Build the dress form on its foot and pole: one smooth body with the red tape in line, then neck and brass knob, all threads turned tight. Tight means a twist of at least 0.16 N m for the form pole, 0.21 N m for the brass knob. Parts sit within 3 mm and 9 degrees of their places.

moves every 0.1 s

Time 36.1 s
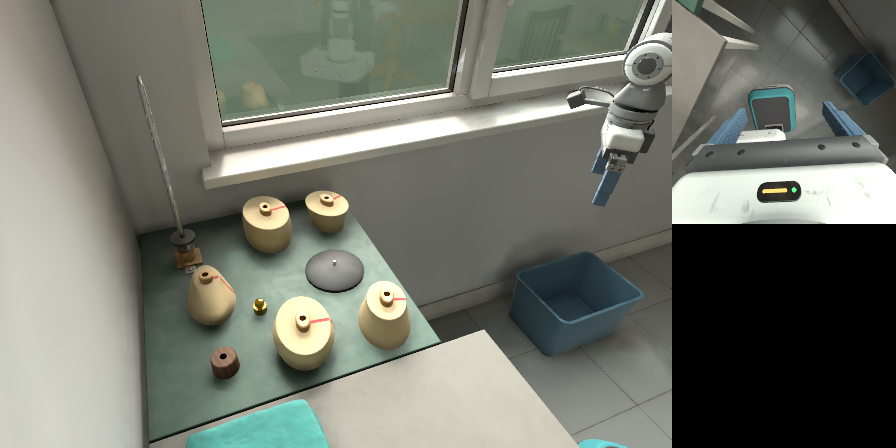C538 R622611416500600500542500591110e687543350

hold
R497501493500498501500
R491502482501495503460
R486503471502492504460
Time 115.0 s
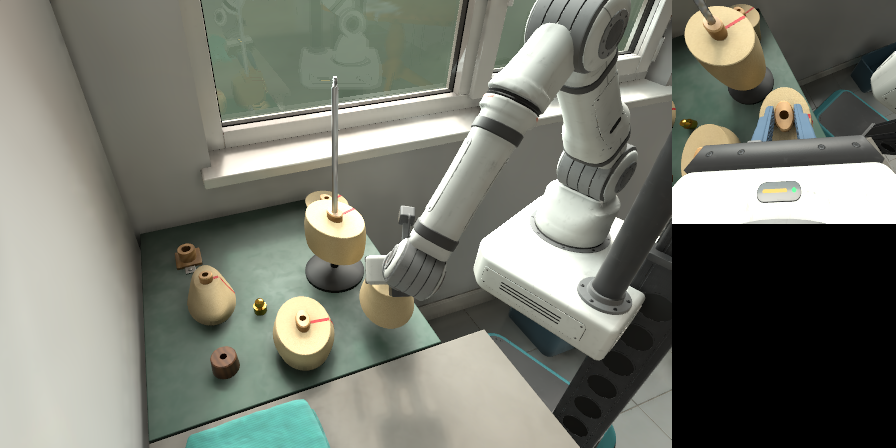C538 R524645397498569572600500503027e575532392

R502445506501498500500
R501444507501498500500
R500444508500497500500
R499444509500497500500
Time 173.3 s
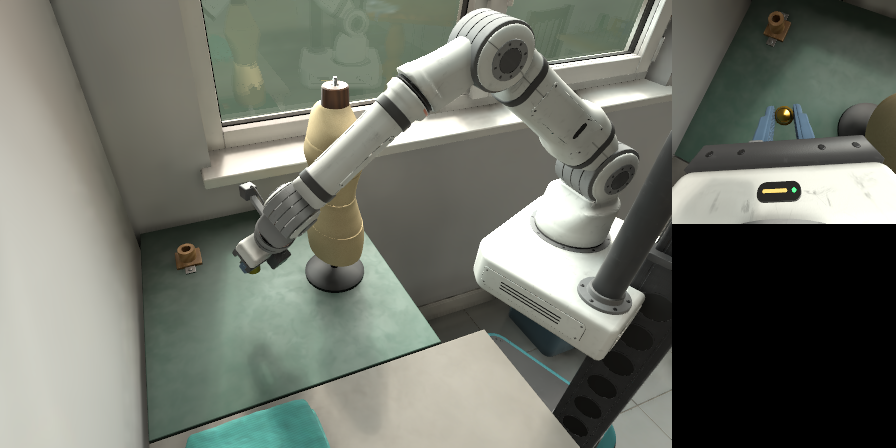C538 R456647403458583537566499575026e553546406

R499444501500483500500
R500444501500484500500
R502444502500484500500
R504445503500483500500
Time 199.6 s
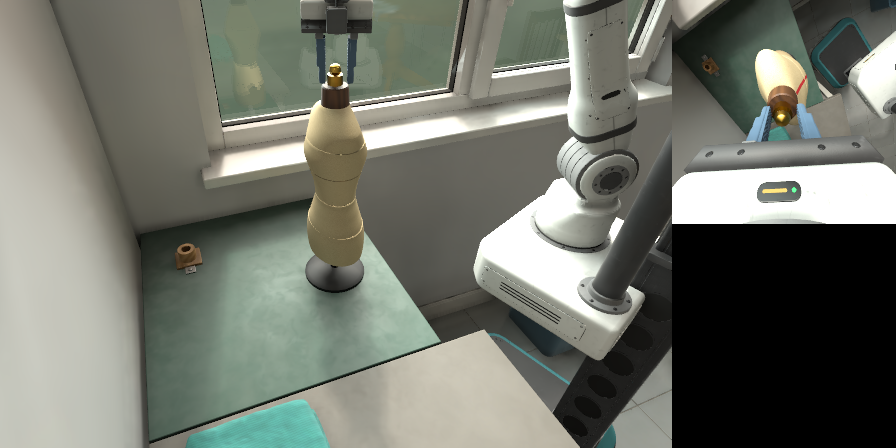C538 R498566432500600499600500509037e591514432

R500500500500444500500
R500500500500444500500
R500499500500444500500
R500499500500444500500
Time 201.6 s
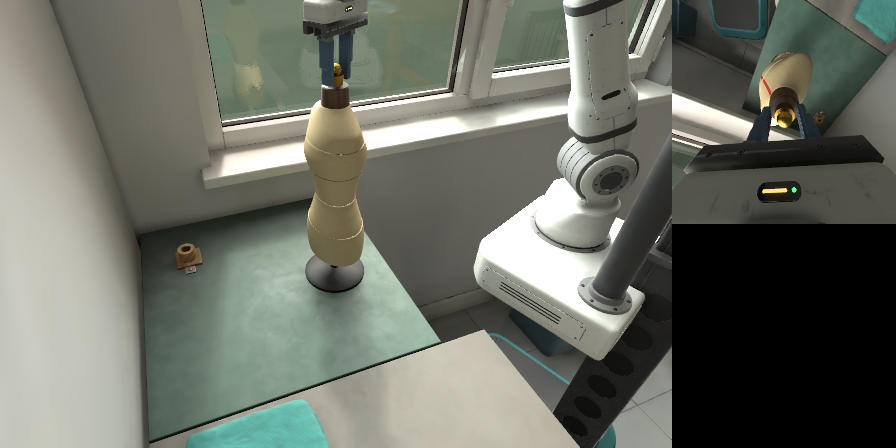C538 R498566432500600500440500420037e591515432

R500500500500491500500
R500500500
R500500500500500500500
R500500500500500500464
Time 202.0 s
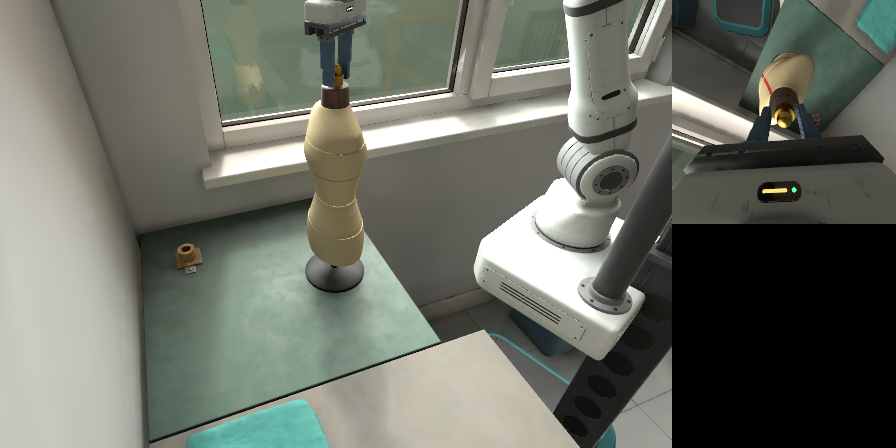C538 R498566432500600500444500417037e591515432

hold
hold
hold
hold
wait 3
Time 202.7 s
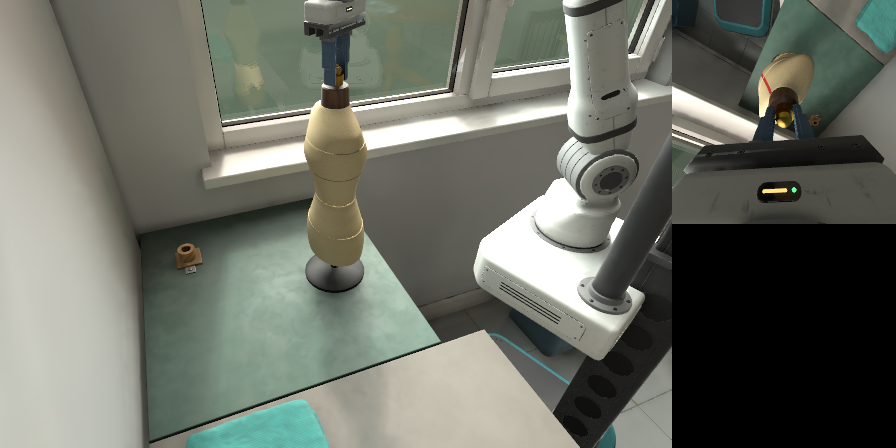C538 R498566432500600500444500417026e591515432

R500500500500523500500
R500500500500547500500
R501500500500556500500
R501500501500556500500
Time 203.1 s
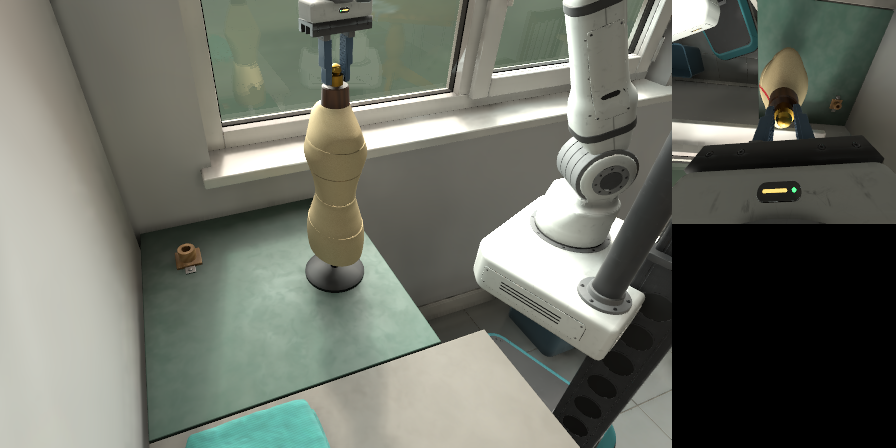C538 R498566432500600500409500458026e591515432

R501500501500556500500
R501500501500556499500
R501500501500556499500
R501500500500556499500
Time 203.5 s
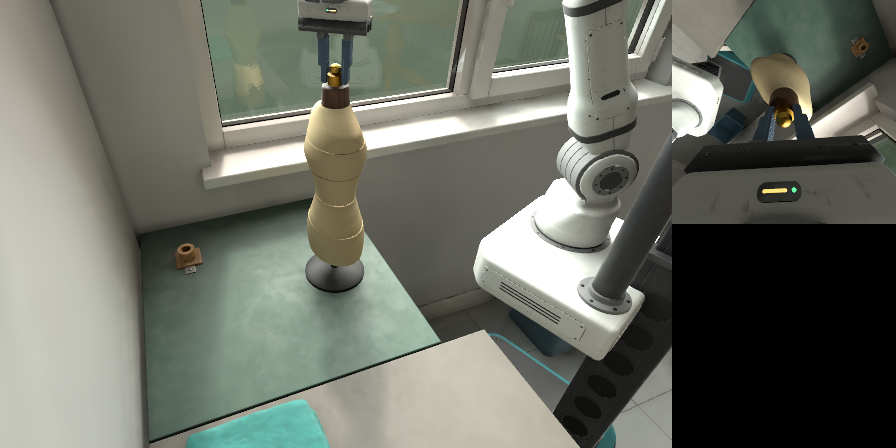C538 R498566432500600500408500538026e591515432

R502500501500556499500
R502500501500556499500
R502500500500556499500
R502500500500556499500
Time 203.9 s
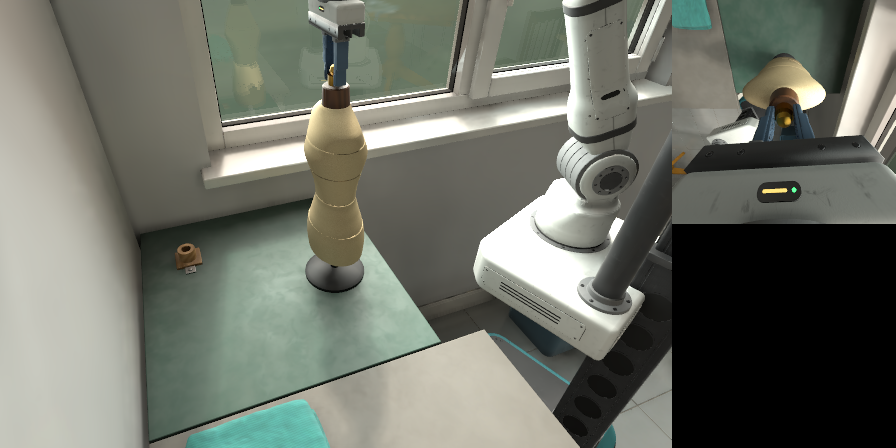C538 R498566432500600500466500594026e591515432

R502500500500556499500
R502500500500556499500
R502500500500556499500
R502500500500556499500
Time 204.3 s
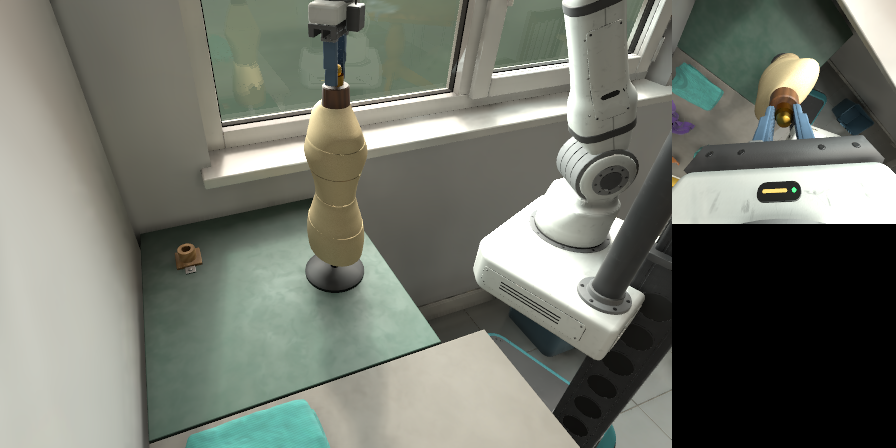C538 R498566432500600500546500589026e591515432

R502500499500556500500
R502500499500556500500
R502500499500556500500
R501500499500556499500
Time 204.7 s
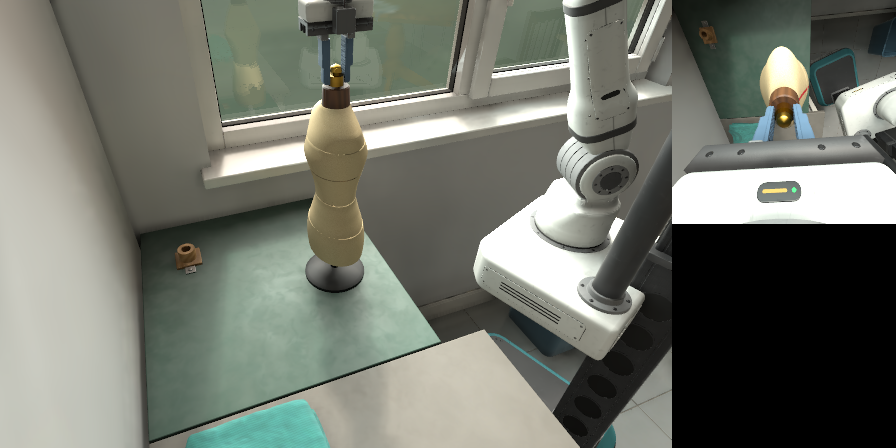C538 R498566432500600500597500526026e591515432

R501500499500556500500
R501500499500556500500
R501500499500556500500
R501500499500556500500
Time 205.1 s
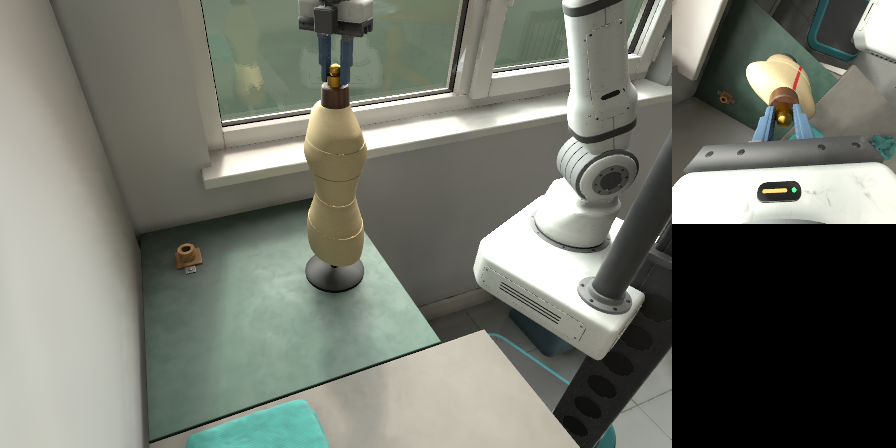C538 R498567432500600500589500455026e591515432

R501500499500556500500
R501500499500553500500
R500500499500538500500
R500500499500522500511
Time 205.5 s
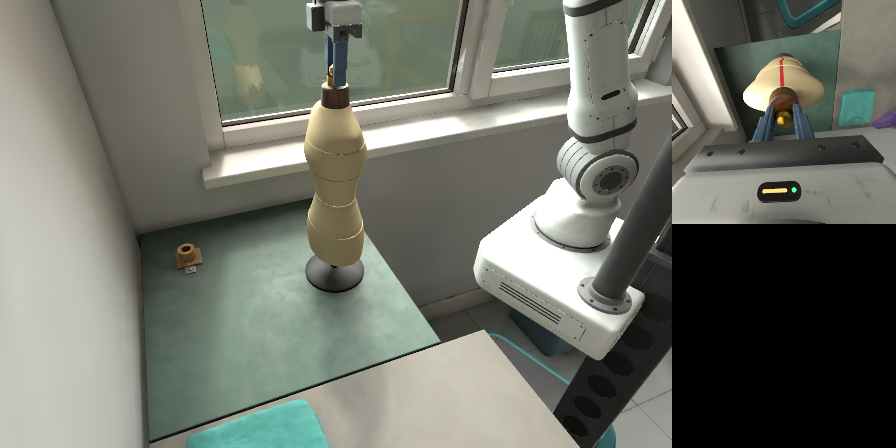C538 R498567432500600500527500404026e591515432

R500500499500509500500
hold
R500499500500500500500
R500499501500496500500
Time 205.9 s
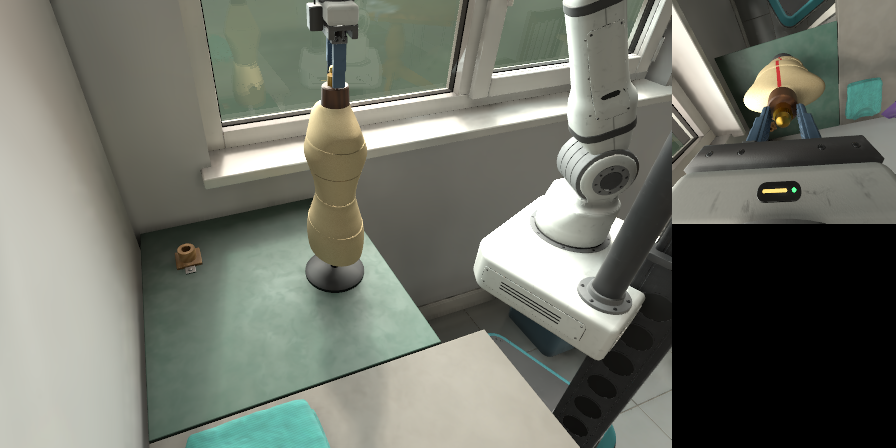C538 R498567432501600500519500402037e591515432

R500500501500477500500
R500500500500456500500
R500500500500446500500
R501500500500445500500
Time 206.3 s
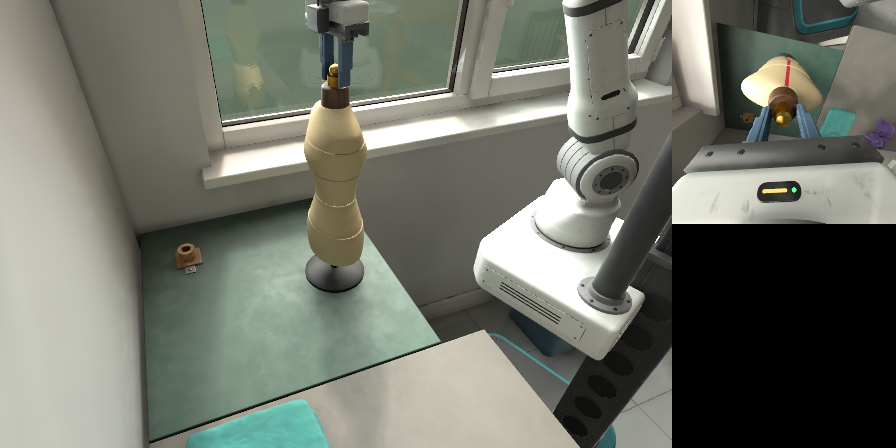C538 R498567432501600500567500426037e591515432

R501500500500444500500
R500500500500444500500
R500500500500444500500
R500500500500444500500
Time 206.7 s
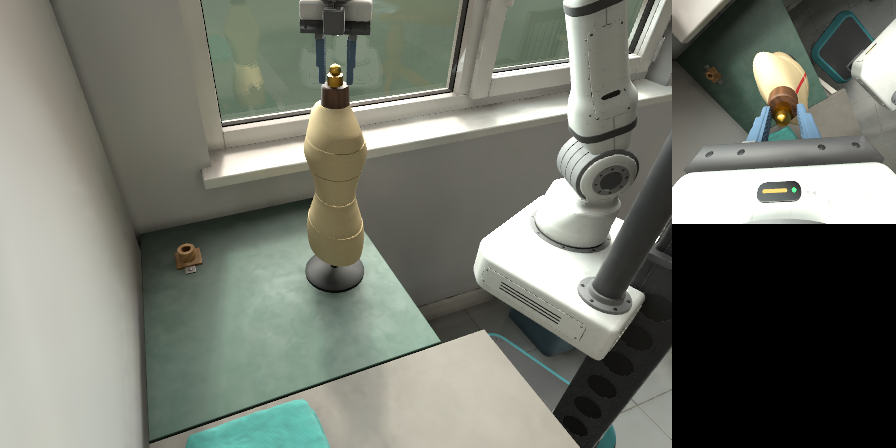C538 R498567432500600500600500499037e591515432

R500499500500444500500
R500499500500444500500
R500500500500444499500
R500500500500444499500
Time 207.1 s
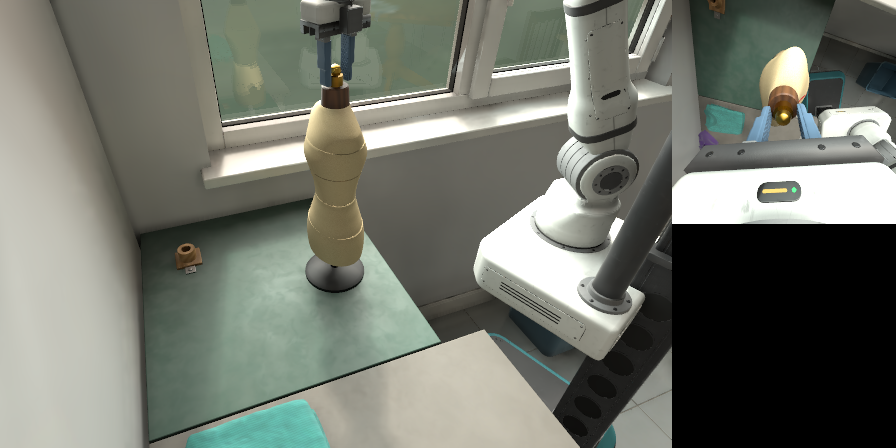C538 R498566432501600500568500573037e591515432

R500500500500444500500
R500500500499444500500
R501500500500444500500
R500500500500444500500
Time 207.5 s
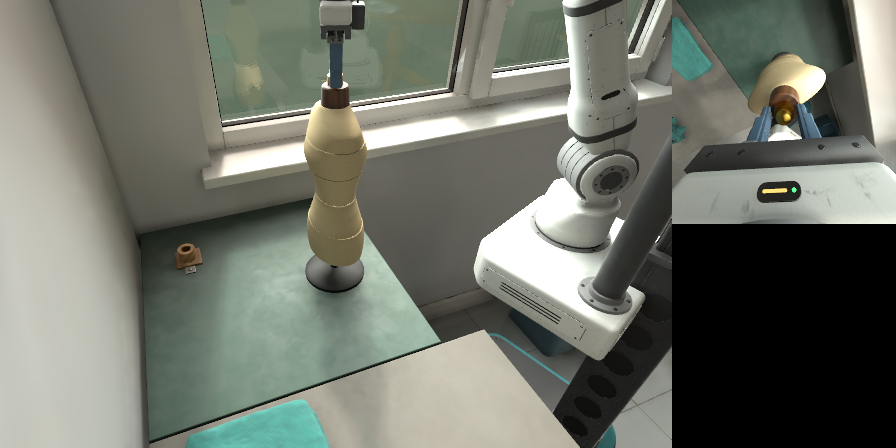C538 R498567432501600500492500600037e591515432

R500499500500444500500
R500500500500444500500
R500500500500444500500
R500500500500444500500
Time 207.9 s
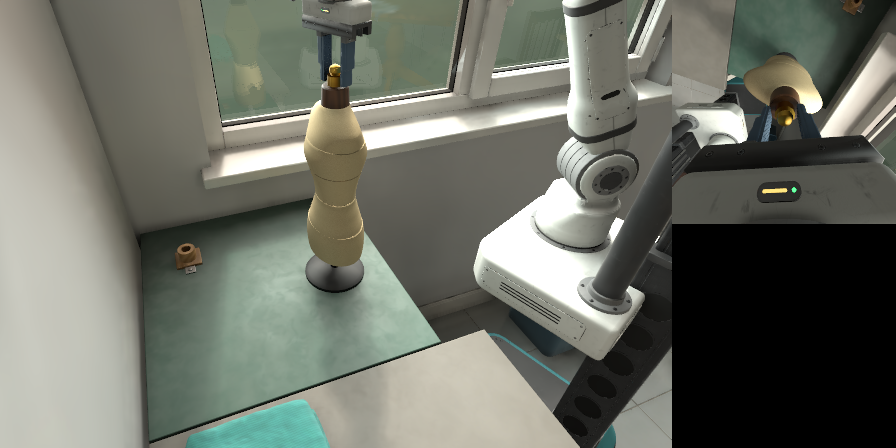C538 R498567432501600500421501561037e591515432

R500499500500444500500
R500500500500445500500
R500500500500445500500
R500500500499444500500
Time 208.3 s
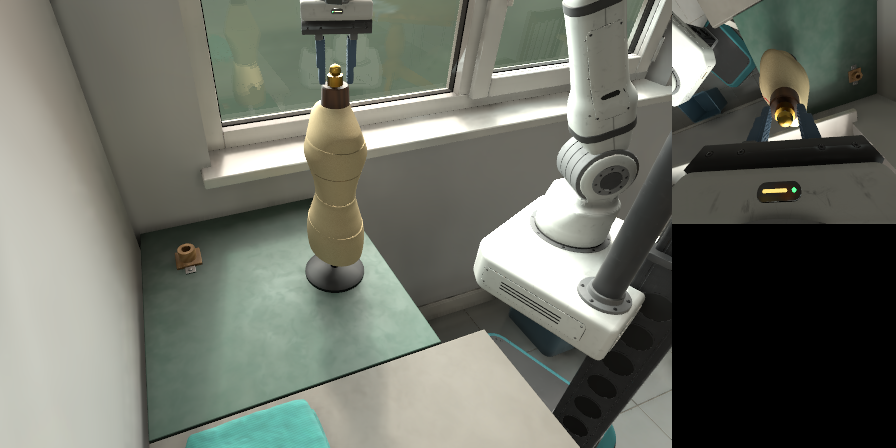C538 R498567432501600500401501483037e590515432

R500499500499444500500
R500500500500447500500
R500500500500461501500
R500500500500478500500
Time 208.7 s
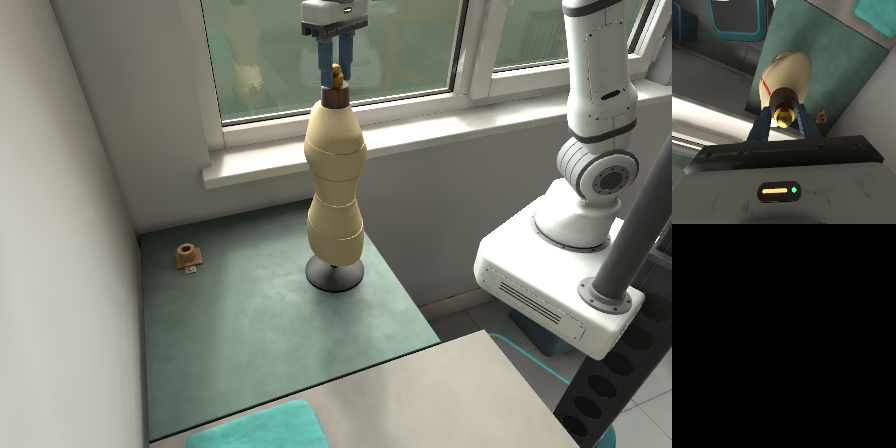C538 R498567432501600500438500422037e591515432

R501499500500491500500
hold
hold
R500500500500500500464
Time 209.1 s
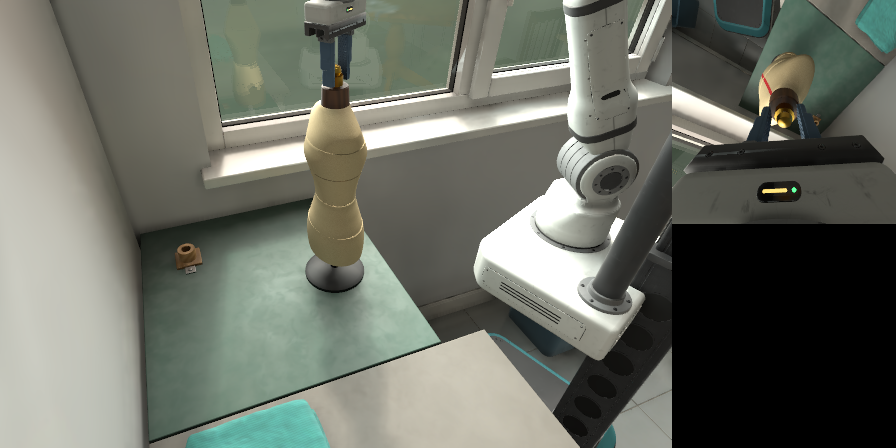C538 R498566432501600500444500417037e591515432

hold
hold
hold
hold
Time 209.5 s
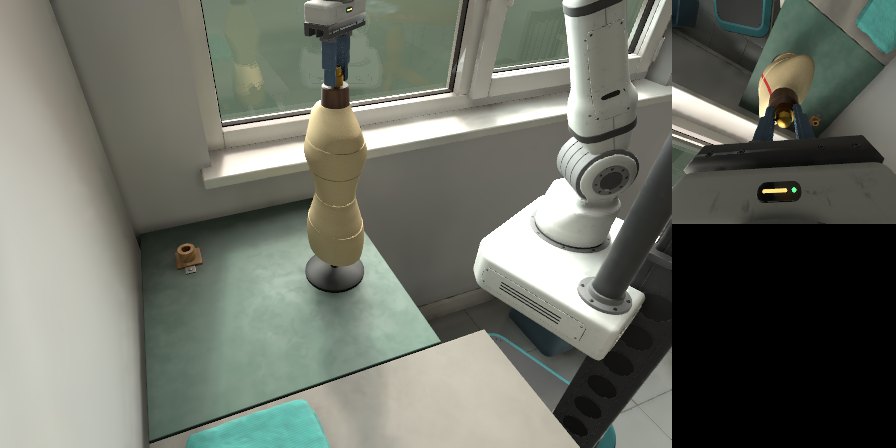C538 R498567432501600500444500417026e591515432

hold
hold
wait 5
R500501500500523500500
R500501501500547500500
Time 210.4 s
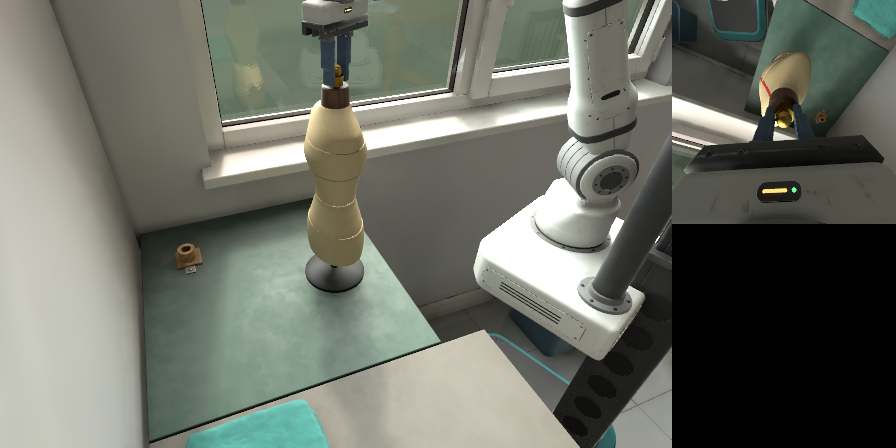C538 R498567432501600500427500432026e591515432

R500501501500556500500
R500501501500556500500
R500501501500556500500
R500501501500556500500
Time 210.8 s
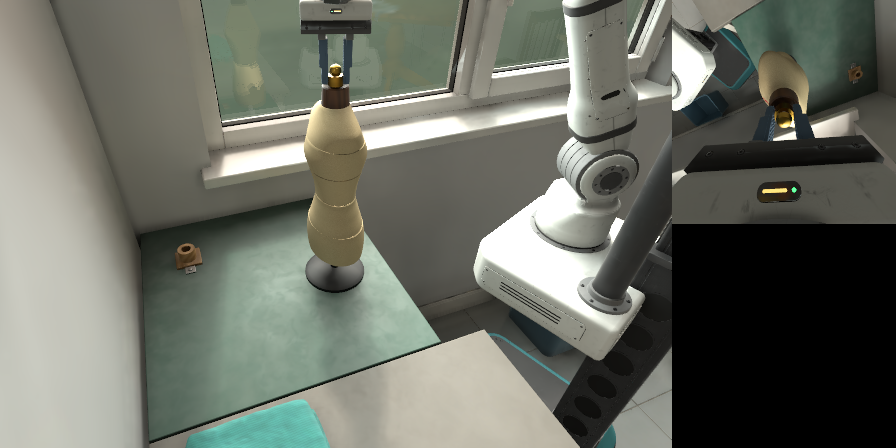C538 R498567431500600500400500507026e591515432

R501501501500556500500
R501501501500556500500
R501502501500557499500
R501502501500557499500
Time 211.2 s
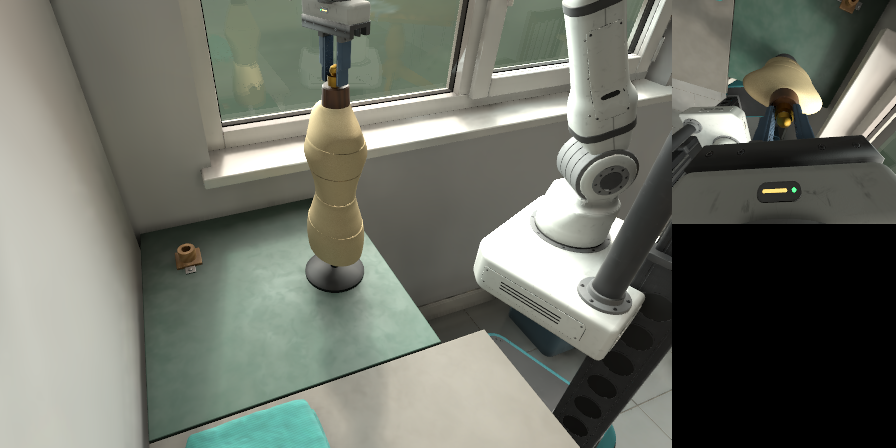C538 R498567432500600500430500572026e590515432

R502502501500556499500
R502502500500556499500
R502502500500556499500
R502502500500556499500
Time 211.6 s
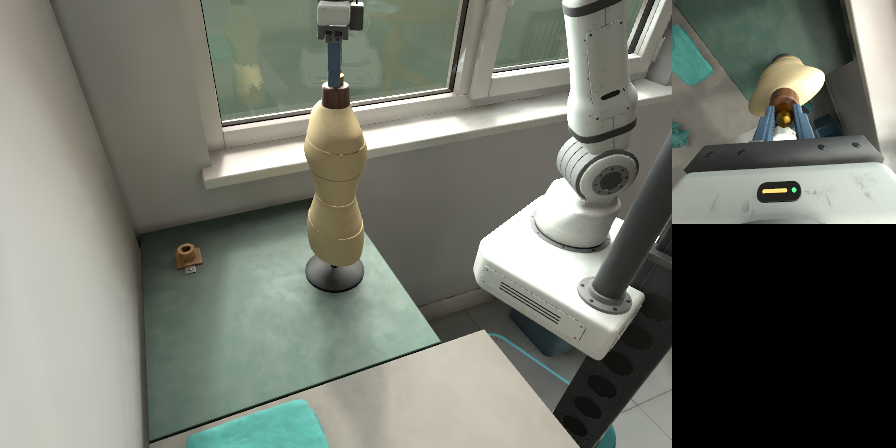C538 R498567432500600500516500599026e591515432

R502502500500557499500
R502502499500557499500
R502503499500556499500
R502503499499556499500
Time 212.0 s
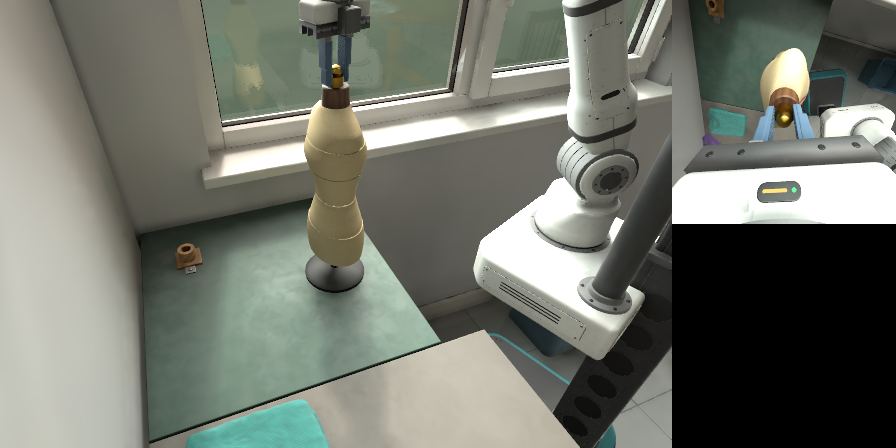C538 R498567432500600500584500554026e591515432

R502503499499556499500
R501503498499554499500
R501503498500542499500
R501503498500529499500
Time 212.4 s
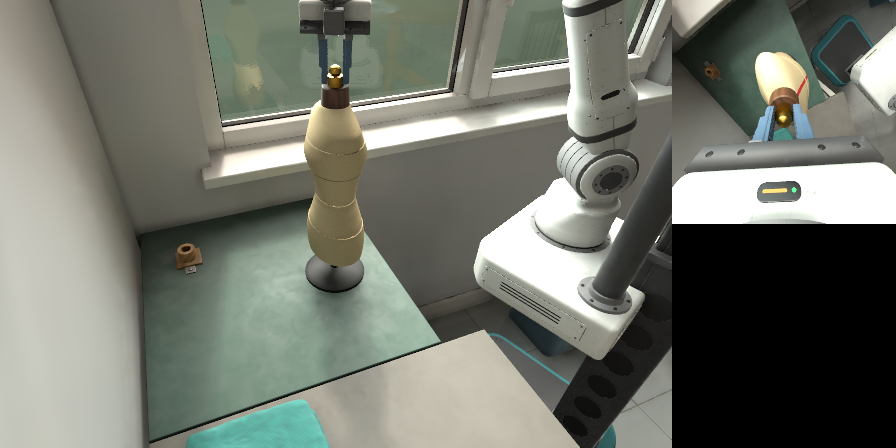C538 R498567432500600500599500489026e590515432

R501503498499526500500
R501503498499528500500
R501503498500525500500
R500503498500519499500
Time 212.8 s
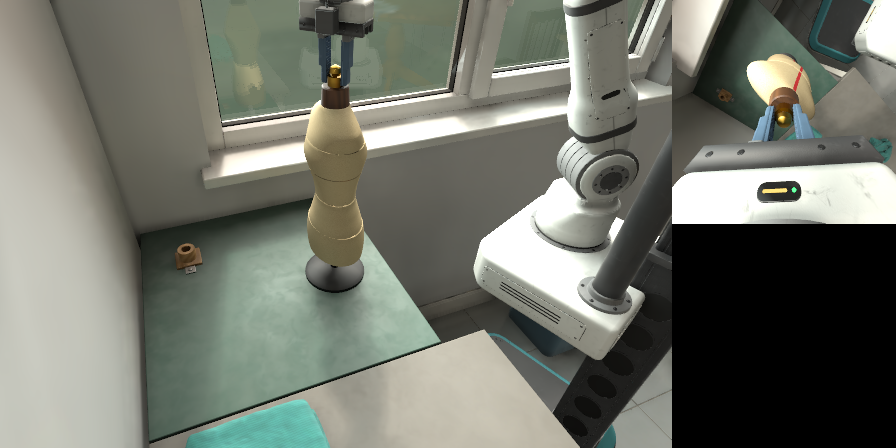C538 R498567432500600500589500455026e591515432

R500503498500511499500
hold
hold
R500503498499502500516
hold
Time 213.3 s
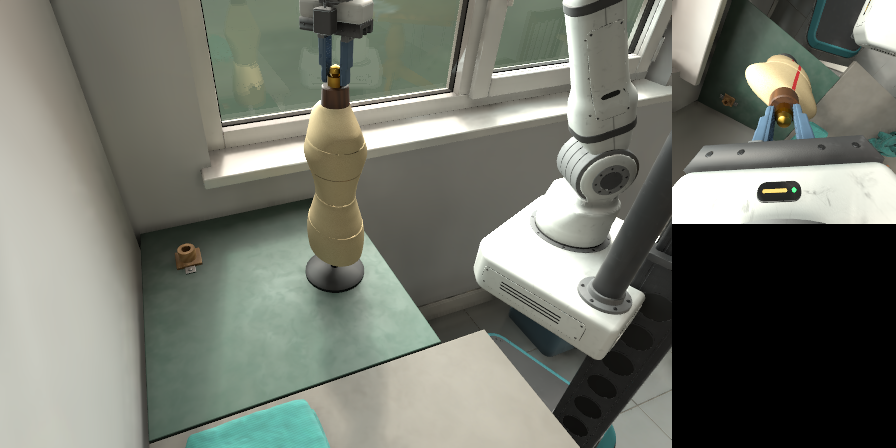C538 R498567432500600500587500450026e591515432

hold
hold
hold
R501499501500500500500
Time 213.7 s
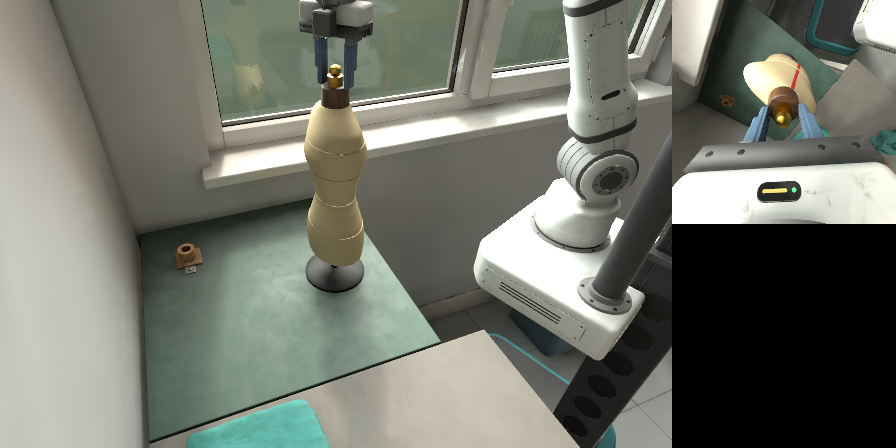C538 R498568432500600500586500449042e591515432

R500498501
R501490501
R502480501500500500528
R508473502
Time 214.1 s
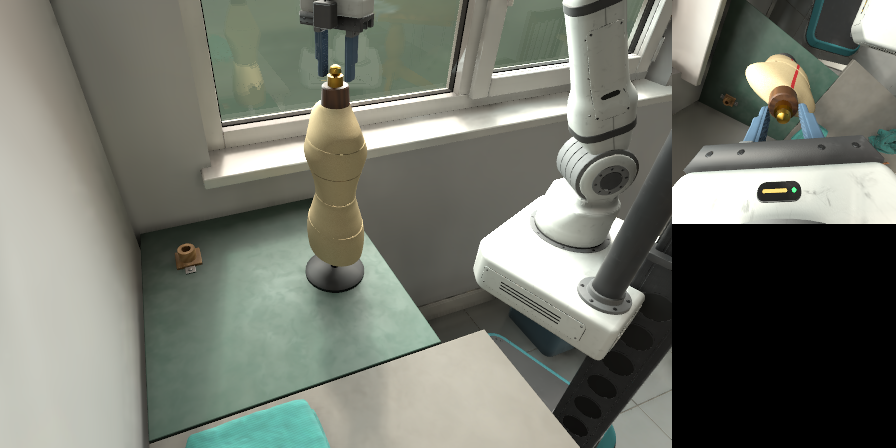C538 R498563432500600500586500449042e591515432

R516472503
R527476503
R536483502
R544493500
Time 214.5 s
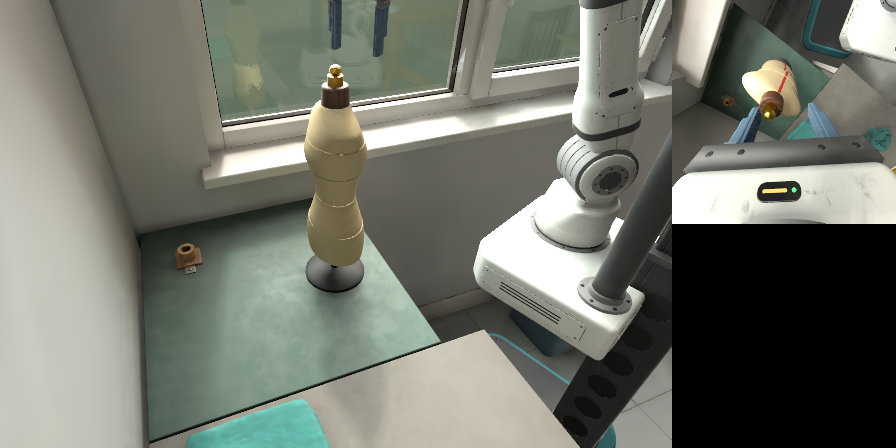C538 R509553433500600500586500449070e600511432

R548500499
R543504498
R534504498
R522504499
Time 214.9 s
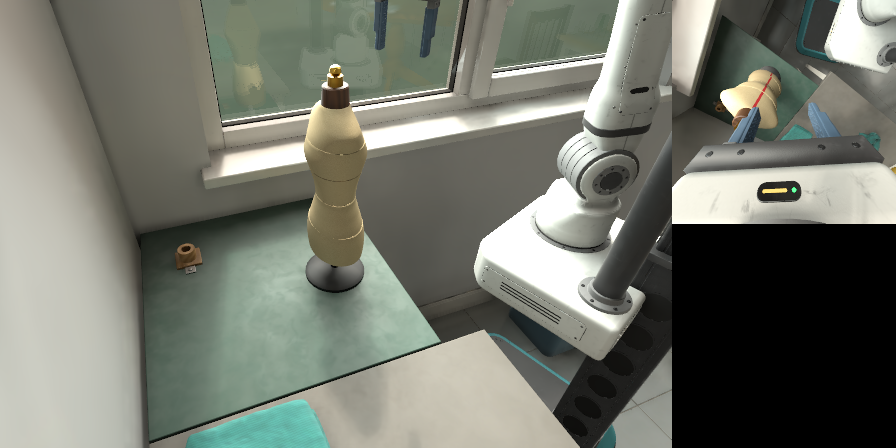C538 R527554432500600500586500449070e619508432

R513502499
R506501500
R501500500
hold
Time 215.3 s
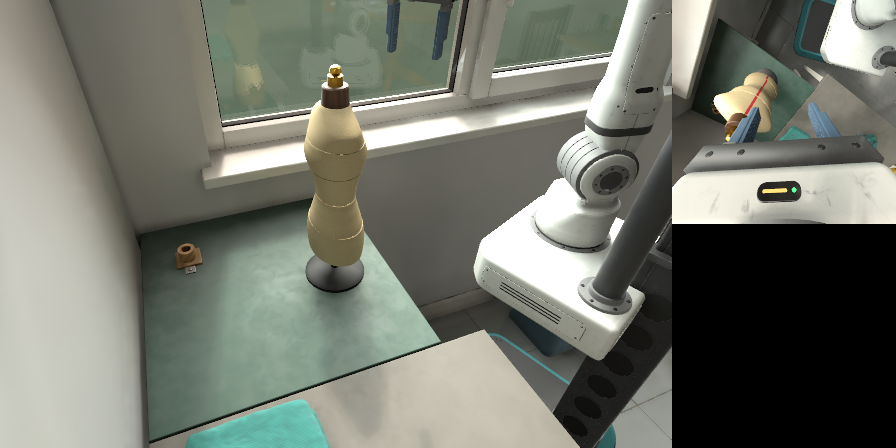C538 R530555432500600500586500449070e623508432

hold
hold
hold
hold
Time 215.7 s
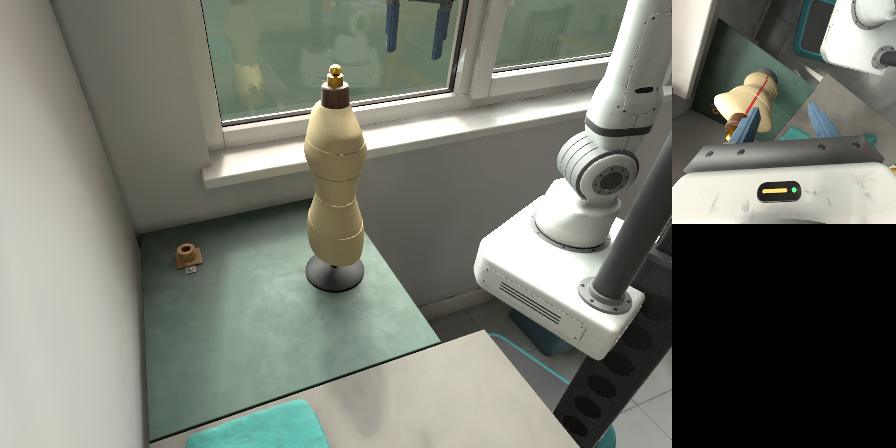C538 R530555432500600500586500449070e622508432

hold
hold
hold
hold
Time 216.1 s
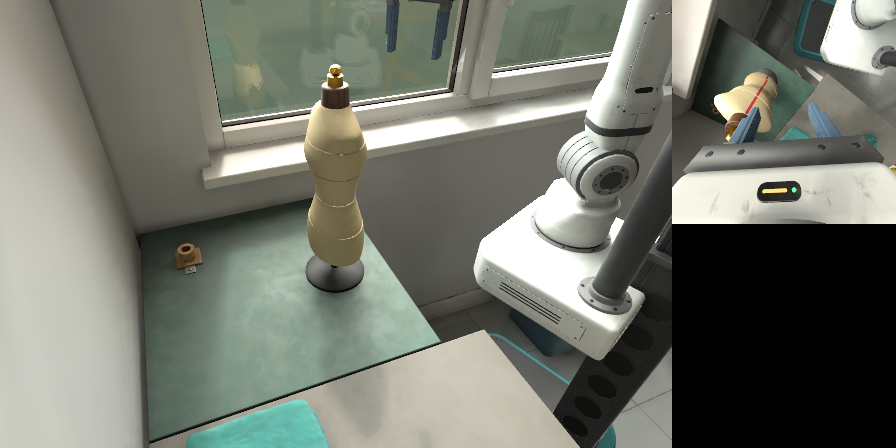C538 R530555432500600500586500449070e622508432

done
